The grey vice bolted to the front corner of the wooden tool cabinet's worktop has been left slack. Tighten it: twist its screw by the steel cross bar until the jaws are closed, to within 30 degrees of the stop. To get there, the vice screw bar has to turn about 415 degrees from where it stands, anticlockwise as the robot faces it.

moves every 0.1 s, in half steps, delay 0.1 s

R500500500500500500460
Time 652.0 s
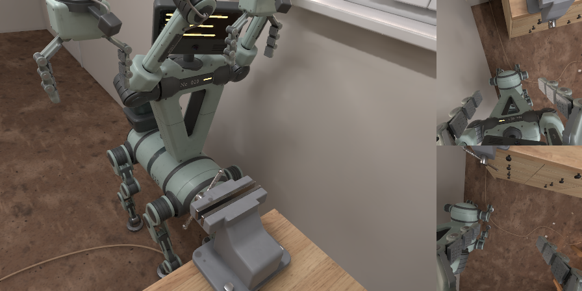C536 R450574378500600500422500438116e492543446 L528568426500600500422500438116e551535503

R514512496501502489460
R536528488502508475460
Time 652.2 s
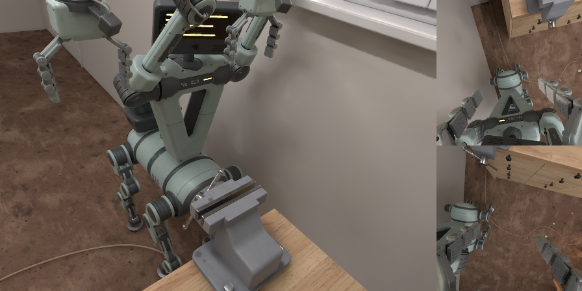C536 R451574378501600500422500438116e492543446 L528568426500600500422500438116e551535503

R548540485502510467500
R552542484501510465460
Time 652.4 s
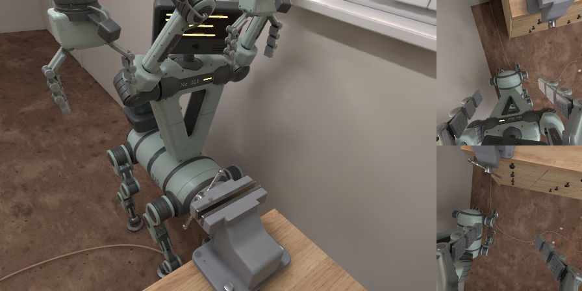C536 R457579376516599500420513441100e491543444 L528568426500600500422500438116e551535503

R552540484501512463460e489494497
R552540484502512462460e475484507
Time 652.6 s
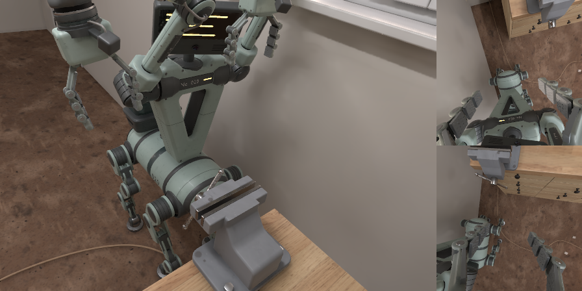C536 R461582374525597500420521444078e491543444 L528568426500600500422500438116e551535503

R552540484502510462460e471482508
R552538484501510465460e481490499
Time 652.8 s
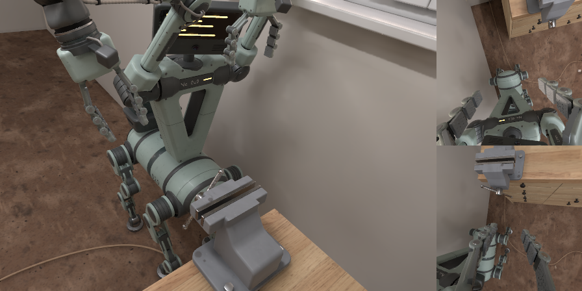C536 R467587373539592499422533448049e489541444 L528568426500600500422500438116e551535503

R551538482501510465460e492496492
R553538482501512463473e493498487
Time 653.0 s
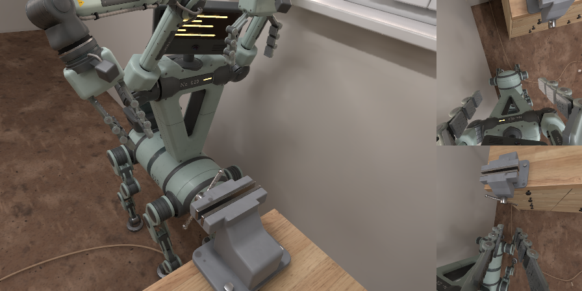C536 R473591371551586498425544451020e487540444 L528568426500600500422500438116e551535503

R551538482501512463500e493500487
R552536484503510464500e492502484
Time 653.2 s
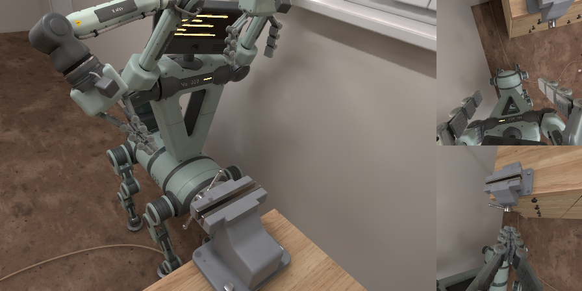C536 R479596369563577496430555454000e486540443 L528568426500600500422500438116e552535503

R551536482503510464500e491502480
R553536482501512465500e491502480
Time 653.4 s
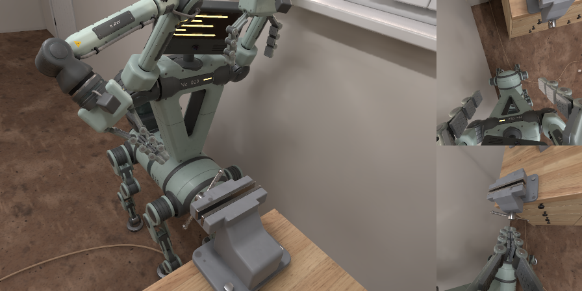C536 R484600367573568494436564457000e485540441 L528568426500600500422500438116e552535503

R553534480501512465500
R555528480501510465500
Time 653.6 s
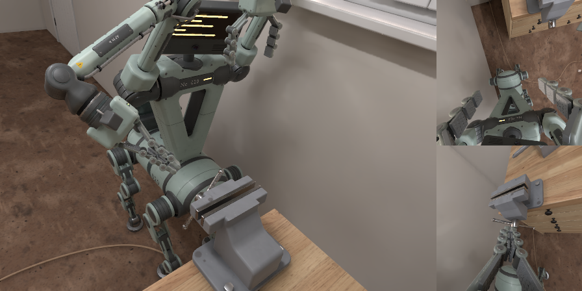C536 R490604365581557491444573461000e484540439 L528568426500600500422500438116e551535503

R540520485501508473500
R517508494
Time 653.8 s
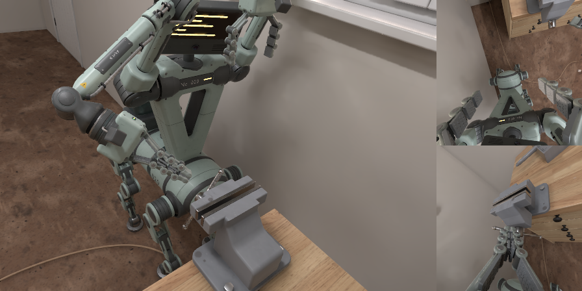C536 R496607362588546488453580463000e483541436 L528568426500600500422500438116e551535503

hold
hold
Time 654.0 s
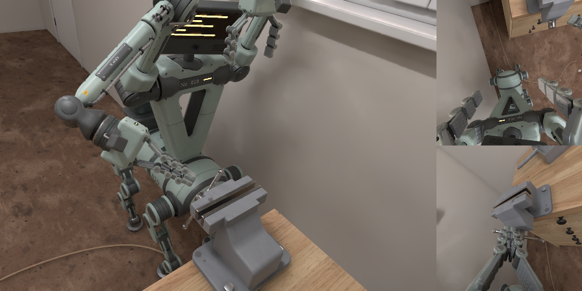C536 R497607362589544487455581463000e482541434 L528568426500600500422500438116e551535503

R507502502
R540506510
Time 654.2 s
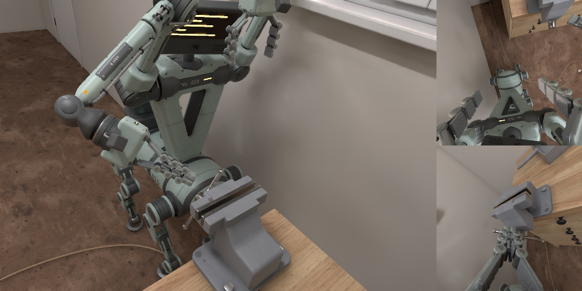C536 R497607362589544487454581463000e482541434 L528568426500600500422500438116e551535503

R572510522
R578518536
